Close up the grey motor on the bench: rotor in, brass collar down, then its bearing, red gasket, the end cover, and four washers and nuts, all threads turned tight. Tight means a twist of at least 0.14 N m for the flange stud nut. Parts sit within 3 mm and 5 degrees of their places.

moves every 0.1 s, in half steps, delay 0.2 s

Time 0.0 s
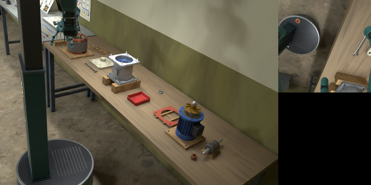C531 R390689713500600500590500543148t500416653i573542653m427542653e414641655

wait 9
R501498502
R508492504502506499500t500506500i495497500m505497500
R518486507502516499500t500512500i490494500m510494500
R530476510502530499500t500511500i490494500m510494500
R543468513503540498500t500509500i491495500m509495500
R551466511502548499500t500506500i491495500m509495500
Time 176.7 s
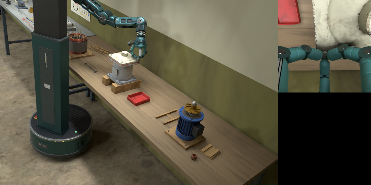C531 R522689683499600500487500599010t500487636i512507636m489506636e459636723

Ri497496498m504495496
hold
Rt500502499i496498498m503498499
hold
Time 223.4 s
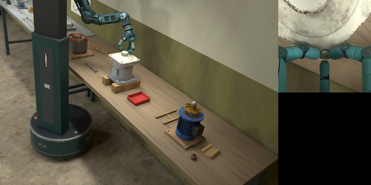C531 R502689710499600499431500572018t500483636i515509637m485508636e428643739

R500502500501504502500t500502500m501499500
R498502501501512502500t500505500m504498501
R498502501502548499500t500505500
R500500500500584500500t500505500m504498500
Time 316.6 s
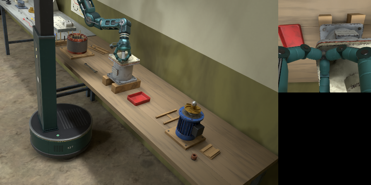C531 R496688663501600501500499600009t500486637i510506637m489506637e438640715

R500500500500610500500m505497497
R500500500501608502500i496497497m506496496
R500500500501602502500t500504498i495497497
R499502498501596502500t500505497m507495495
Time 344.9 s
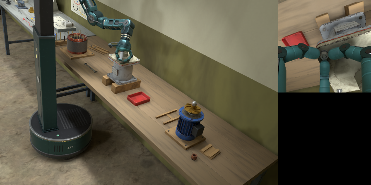C531 R496689663500600501518499598018t500482637i514508636m486508637e443637713

R499500498499406498500
R498500497497450500500
R499500498
R501500502500498500500
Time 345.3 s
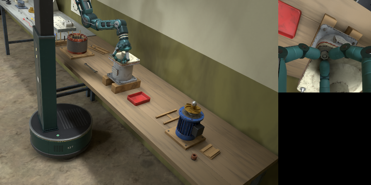C531 R496689663500600501444499583018t500483637i515508636m485508637e433643715

hold
hold
R497500500500488500500
R499502498500476500500
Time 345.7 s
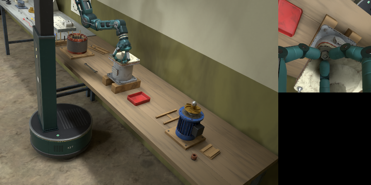C531 R496689663500600500438500579018t500483637i515509636m485508637e433643715

R499502498500482500500
R500500500
hold
hold
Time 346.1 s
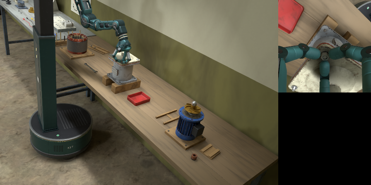C531 R496689663500600500430500571018t500483637i515509636m485508637e432643715

hold
Rt500503500i498499500m503498500
R498500501501512502500t500505500i496498500m505497500
R498500501501552502500t500505500i496498500
R500500500500594500500t500505500i496497500m505497500
R501502502500614500500t500500499i500500499m501499499
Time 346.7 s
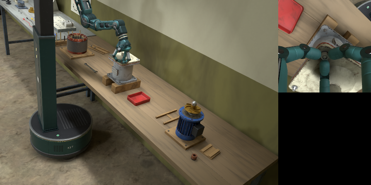C531 R496689663500600500430500572015t500484637i514508636m487508637e432643715

R501502502500616500500t500504496i494496495m507496494
R500502500501616502500t500509493i488493490m513493489
R500500500500618503500t500513491i484491487m516490486
R500500500498618501500
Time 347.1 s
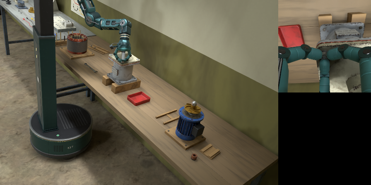C531 R496689663501600501503499600010t500486636i511507636m490506637e440639714

R500500500500614500500m516490486
R500500500500598500500
R498500501501580502500
R500500500501570502500
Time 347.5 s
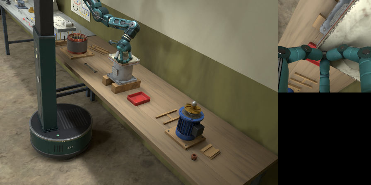C531 R496689663501600500578499562009t500487636i511506636m490506637e453626707

R498500501501550502500t500510492i487492490m514491488
R498500501500522500500t500509494i489493492m512492490
Rt500508494i490494492m512493490
hold
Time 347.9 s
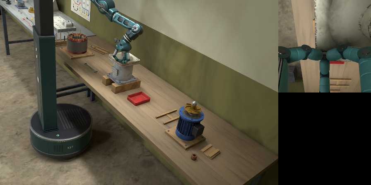C531 R496689663500600501599500516008t500487636i511506636m490506637e461610699

hold
Rt500509493i489493491m512492489
Rt500507495i491495494m510494492
R500500503500498500500t500502499i497498499m503498498
R500500503500488500500t500499500i501500500m499500500
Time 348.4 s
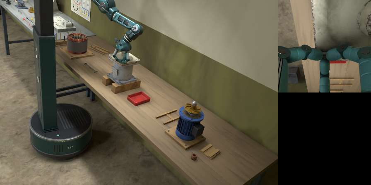C531 R496689663500600501599500514008t500487636i511506636m490506637e461610699

R501500502500460500500t500498500i501501500m499501500
R501500502500434500500t500497500i502501500m498501500
R498500501499418498500t500497500i503502500m498501500
R498500501499404498500t500497500i503502500m497502500
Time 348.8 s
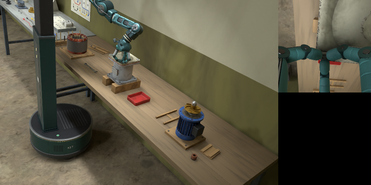C531 R496689663500600501594500533010t500486636i511507636m489506637e459615701

R500500500499394498500i502501500
R500500500499390498500m497501500
R498500501498390501500
R497500500498390501500
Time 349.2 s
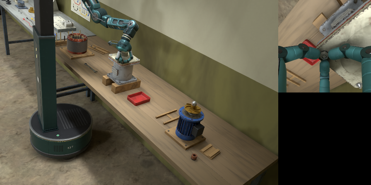C531 R496689663500600501557499582017t500483636i514508636m486508637e449631710

R497500500499390498500
R497500500500390497500
R500500500499406498500
R500500497499448498500
